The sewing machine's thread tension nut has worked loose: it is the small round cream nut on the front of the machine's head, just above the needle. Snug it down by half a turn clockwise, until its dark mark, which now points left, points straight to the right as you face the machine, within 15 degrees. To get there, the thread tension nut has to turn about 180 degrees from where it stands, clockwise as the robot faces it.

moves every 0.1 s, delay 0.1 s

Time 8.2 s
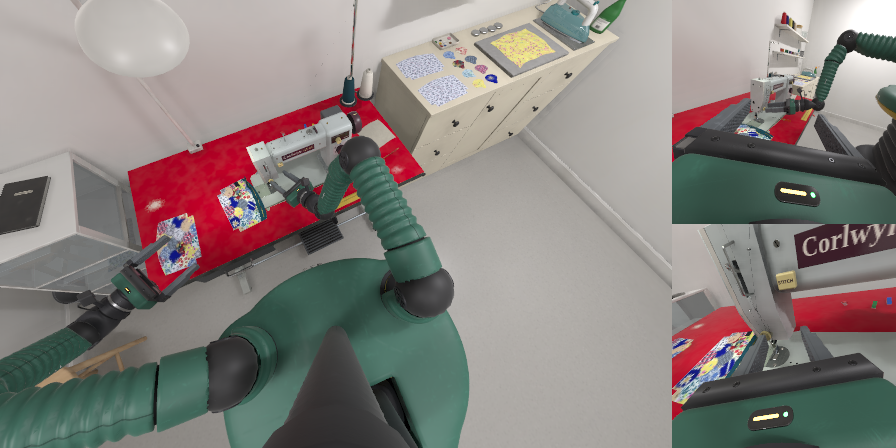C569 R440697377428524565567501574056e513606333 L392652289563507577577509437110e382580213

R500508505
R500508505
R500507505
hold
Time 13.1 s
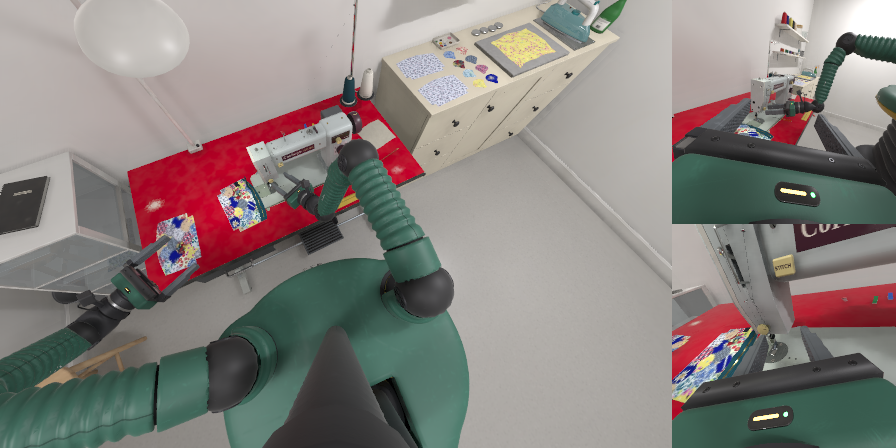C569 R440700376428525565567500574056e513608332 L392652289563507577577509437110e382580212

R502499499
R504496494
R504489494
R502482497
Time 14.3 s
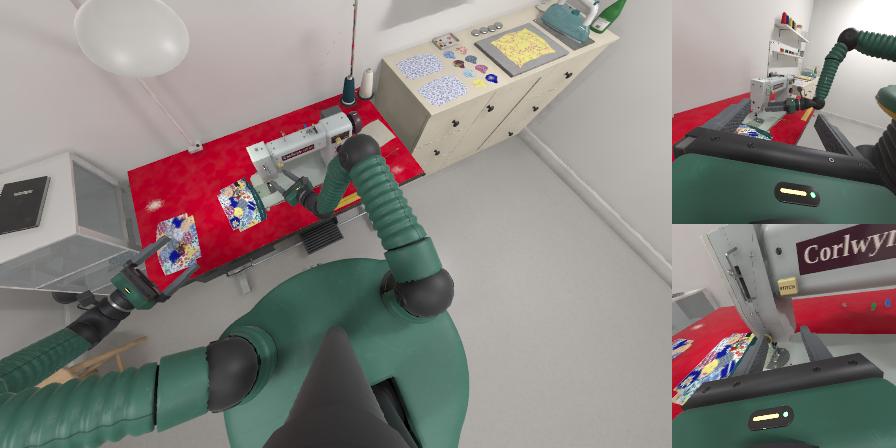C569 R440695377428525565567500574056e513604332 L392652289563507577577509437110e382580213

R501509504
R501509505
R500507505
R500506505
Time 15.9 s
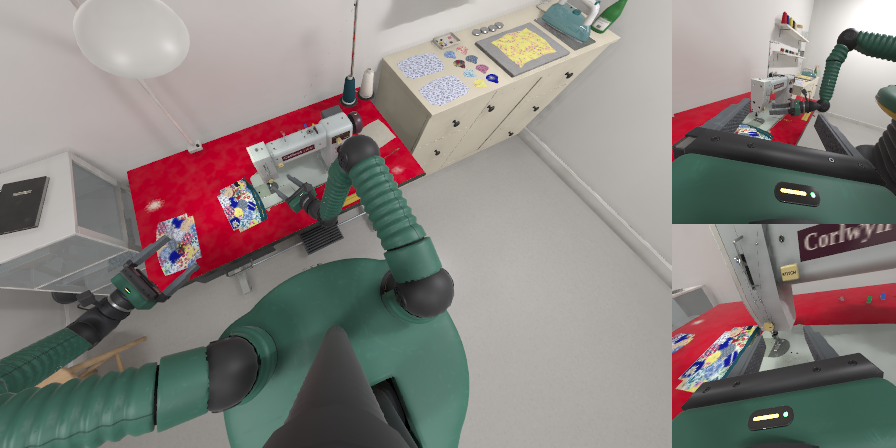C569 R444697369429526566568500573073e513605331 L392652288563507577577509436110e382580212

R524490476500500500530
R524489477
R520491483
R514493489
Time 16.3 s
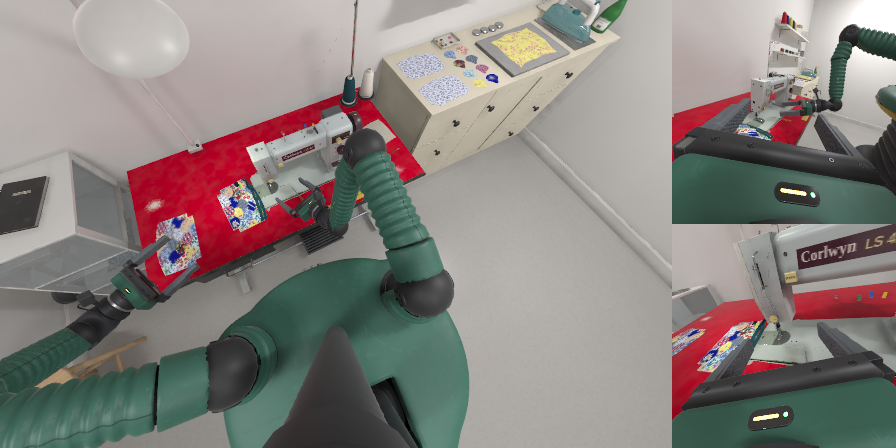C569 R454693360430527566568500573110e516600331 L393652288563507577577509436110e382580212

R507496494
hold
hold
hold
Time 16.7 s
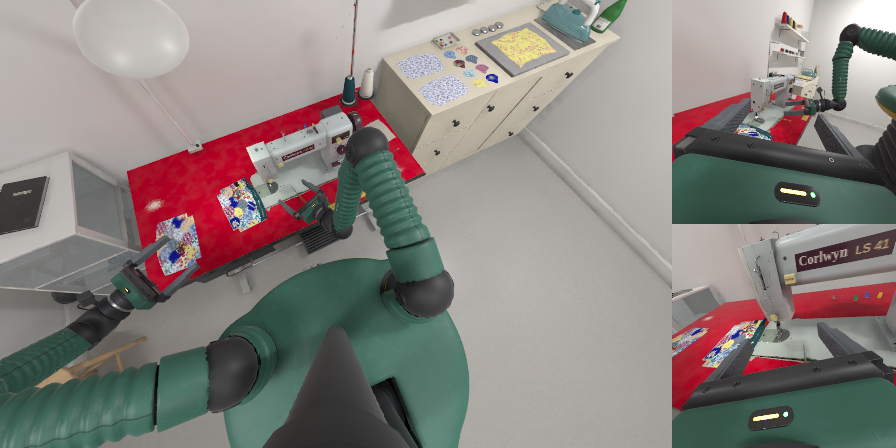C569 R456692358430526566568500573110e517599331 L392652288563507577577509436110e382580212

hold
hold
hold
hold
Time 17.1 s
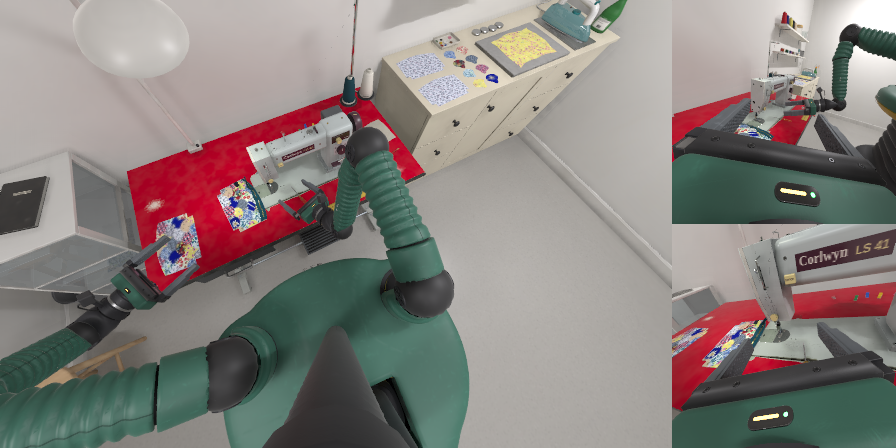C569 R456692358429526566568500573110e517600332 L392652288563507577577509437110e382580212

hold
hold
hold
hold
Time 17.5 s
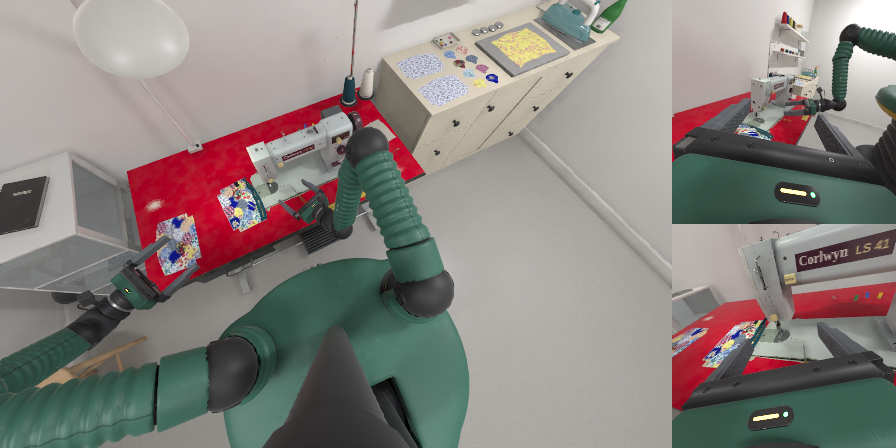C569 R456692358429526566568500573110e517600332 L392652288563507577577509437110e382580212

done
